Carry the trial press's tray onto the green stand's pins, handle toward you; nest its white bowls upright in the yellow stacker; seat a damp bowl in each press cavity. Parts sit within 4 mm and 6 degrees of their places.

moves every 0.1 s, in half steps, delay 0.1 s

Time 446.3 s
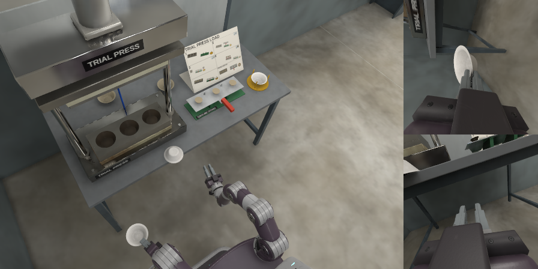C559 R524879426458499591588522541022e557814359 L445868313437555555540584463007e483768281

R437468482491486567500
R439468479490484564500
R441466475489482566500
R443466471488480565500
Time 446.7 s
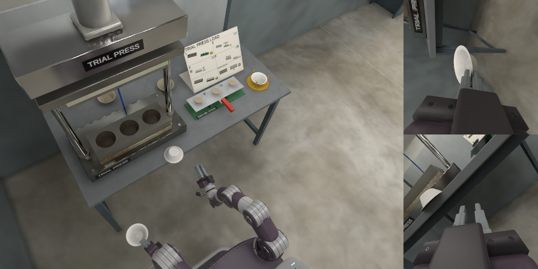C559 R512873423453485587566559546022e553817356 L445868313437555555540584463007e483768281

R445464468488476565500
R448466465488474565500
R451466464487474563500
R454468462484472559500
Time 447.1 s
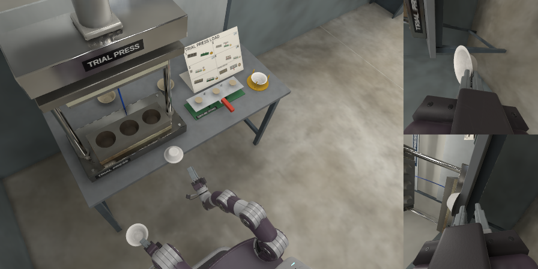C559 R500866416450469581522586546022e547820352 L445868313437555555540584463007e482768281

R462470463486474551500
R471476468490478542500
R480484477494484530500
R489488486496490518500
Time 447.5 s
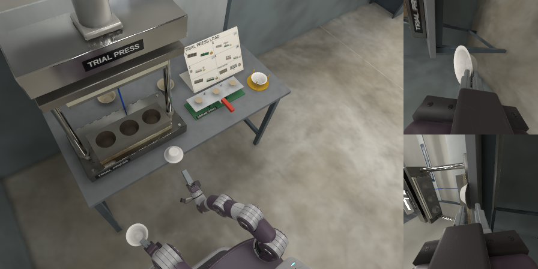C559 R492861409449457575480590538022e543823347 L445868313437555555540584463007e482768281

R495492493497494510500
hold
hold
hold
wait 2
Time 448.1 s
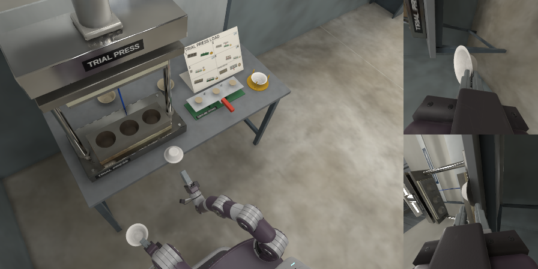C559 R491860408449456574475590536022e542823346 L445868313437555555540584463007e482768281

R504498500
hold
hold
R500498500502500501500
R496492507504500504500
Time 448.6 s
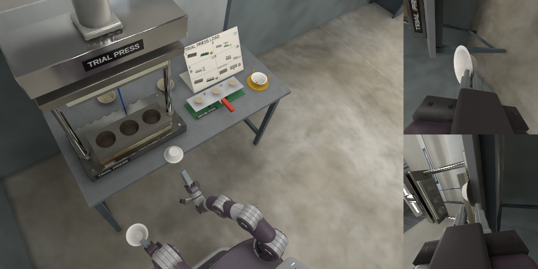C559 R492860408449456574475590536022e543823346 L445868313437555555540584463007e482768281

R494486517510500507500
R487478530515500510500
R487474536518500513500
R487472534514500512500
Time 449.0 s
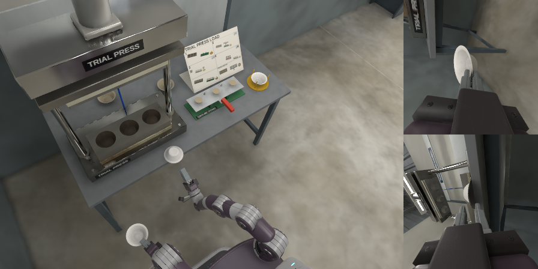C559 R489857413452447570470585544022e543830349 L445868313437555555540584463007e482768281

R487476527510498507500
R487478521507498504500
R491482518
R492484516
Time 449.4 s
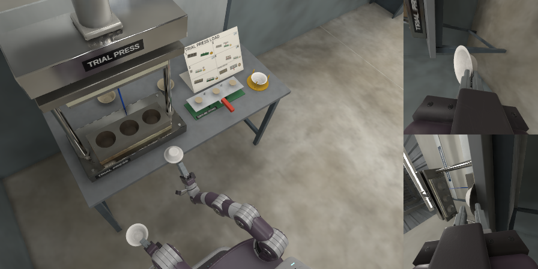C559 R486852419455439565465579550022e543834351 L445868313437555555540584463007e482768281

R492488512
R495490506
hold
hold
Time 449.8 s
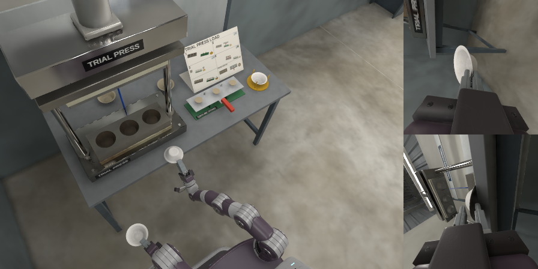C559 R485850421454439565465580550022e543833352 L445868313437555555540584463007e482768281

hold
R503498499500500500478
hold
hold
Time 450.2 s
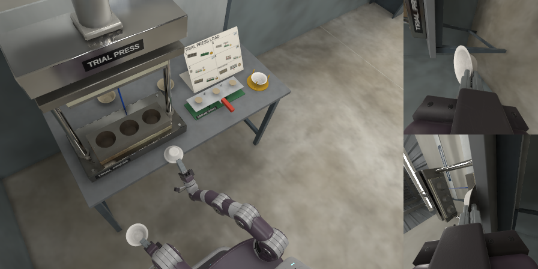C559 R485850421454440565465580550006e543833352 L445868313437555555540584463007e482768281

hold
R501492498
R501484498
R503474499
R503464499
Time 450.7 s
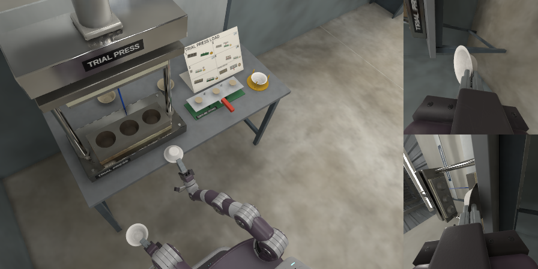C559 R485848421454440565465580549006e543831352 L445868313437555555540584463007e482768281

R503464499498502499500
R503470499
R501482498
R500492500
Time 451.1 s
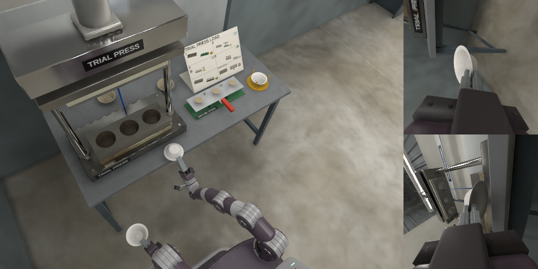C559 R485842421455441566466580549006e543824352 L445868313437555555540584463007e482768281

hold
R503498499
hold
R503496499
R503490499e499494502 L501492498e499494502
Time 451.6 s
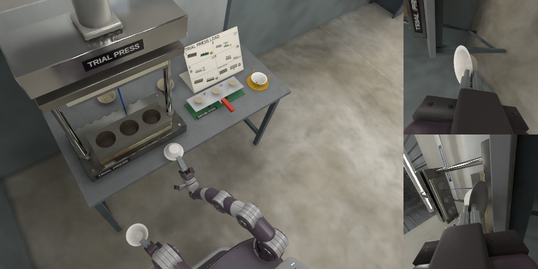C559 R485841421455440566466580549006e543823352 L445868313437555555540584463007e482768281

R501484498e499488502 L501484498e499486502
R501476498e499480502 L502476501e499478502
R503468499e499474502 L502468501e501470503
R503460499e500466500 L503460499e500464500
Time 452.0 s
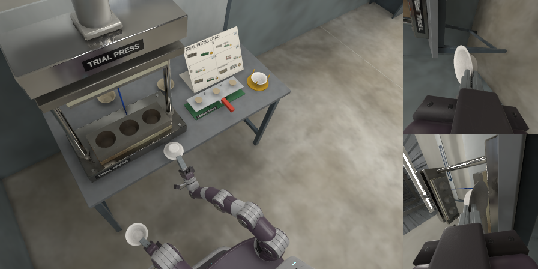C559 R485838421455440566466580549006e543820352 L445864313437555555540584463007e482765281

R503454499e500460500 L501456498e501458498
R501450498e499454502 L501450498e504452497
R501446498e499450502 L501446498e504448497
R503446499e499452502 L503446499e503448499
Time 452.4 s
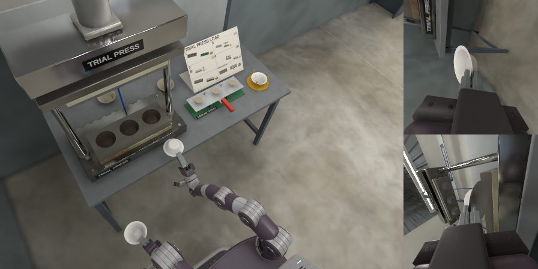C559 R485828421455440566466580549006e543811352 L445854313437555555540584463007e483756280

R503450499e500454500 L503450499e502452501
R502454501e499458502 L502454501e499456502
R501456498e499460502 L500456500e499458502
R501456498e500460500 L501456498e500458500
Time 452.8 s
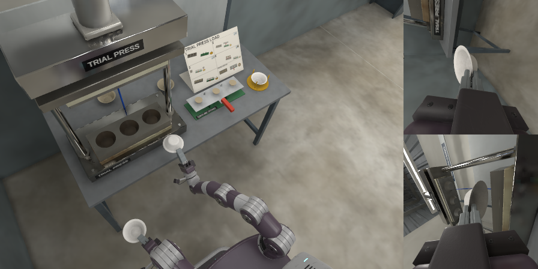C559 R485817421455440566466580549006e543800352 L445844313437555555540584463007e483745280

R503456499e500462500 L501458498e499460502
R503454499e500460500 L503456499e499458502
R503454499e499458502 L503454499e500456500
R501456498e499460502 L503456499e500458500
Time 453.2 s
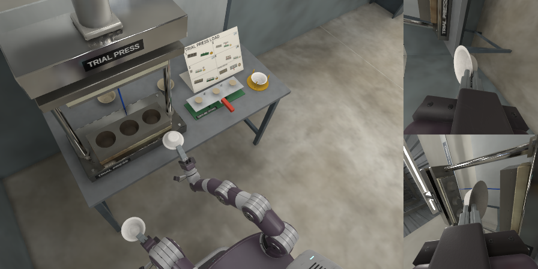C559 R485807421455440566466580549006e543789352 L445834313437555555540584463007e483733280

R501458498e500464500 L501458498e499460502
R503458499e500464500 L500458500e499462502
R503458499e499462502 L503460499e499462502
R503458499e499464502 L503460499e499462502
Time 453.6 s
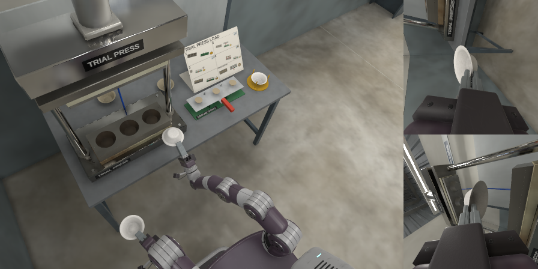C559 R485799421455440566466580549006e543782352 L445826313437555555540584463007e483727280

R503458499e499464502 L501458498e499462502
R503456499e499460502 L501456498e500458500
R501458498e499462502 L503458499e500460500
R501458498e500464500 L503458499e502462501
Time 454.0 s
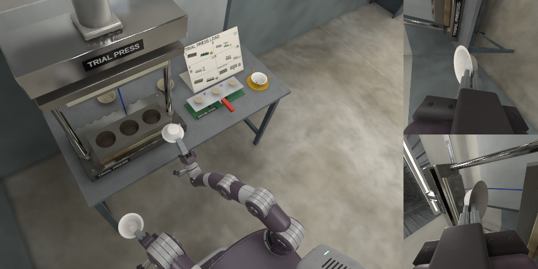C559 R485791421455440566466580549006e543773352 L445817313437555555540584463007e483718280

R503460499e500466500 L503460499e499462502
R503458499e499462502 L501458498e500460500
R503458499e499462502 L500460500e500462500
R503462499e500466500 L503462499e499464502
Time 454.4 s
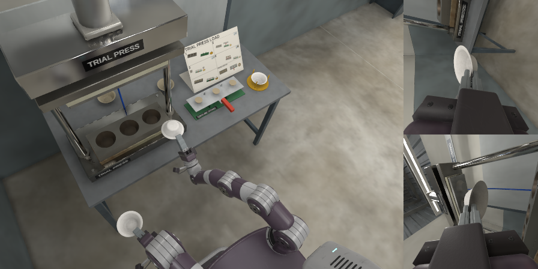C559 R485782421455440566466580549006e543765352 L445809313437555555540584463007e483710280

R503462499e500466500 L503460499e499464502
R501458498e500464500 L503458499e500462500
R502458496e500464500 L501460498e500462500
R504462497e499466502 L503462499e499464502
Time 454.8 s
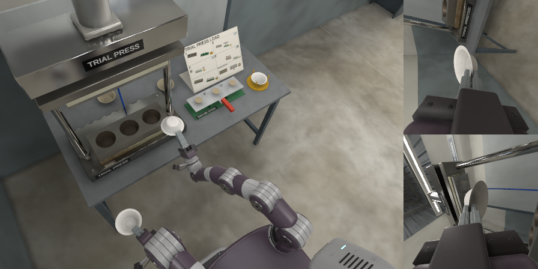C559 R485773421455440566466580549006e543755352 L445800313437555555540584463007e483699280

R503462499e499466502 L503462499e499464502
R503460499e499466502 L503462499e499464502
R503460499e499466502 L501462498e500464500
R503462499e499468502 L501464498e500466500
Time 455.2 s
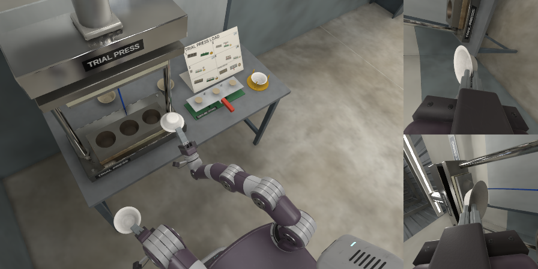C559 R485765421455440566466580549006e543747352 L445792313437555555540584463007e483692280

R503466499e499470502 L503464499e499468502
R501468498e499472502 L503466499e498470504
R501472498e500478500 L503474499e493474505
R503480499e502484501 L501482498e493482505
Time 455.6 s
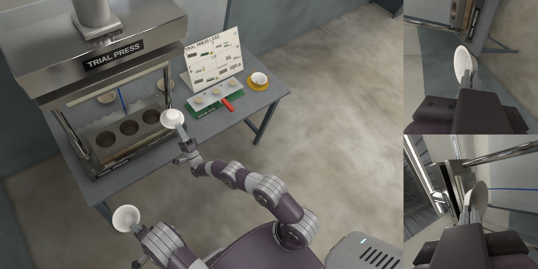C559 R485759421455440566466580549006e543742352 L445786313437555555540584463007e483686280

R503488499e502490501 L501488498e496490503
Re499498502
Re500500500 Le500498500
hold
hold
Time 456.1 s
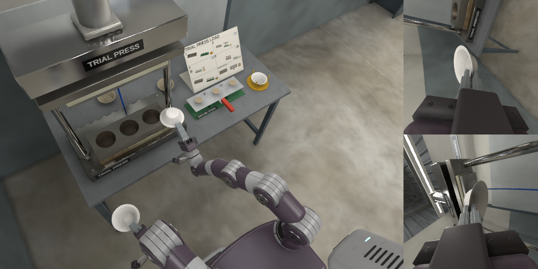C559 R485758421455440566466580549006e543739352 L445784313437555555540584463007e482684281

hold
R503498499501502498500
R504500500502504492500
R504504502504508484500
R505508503504512478500
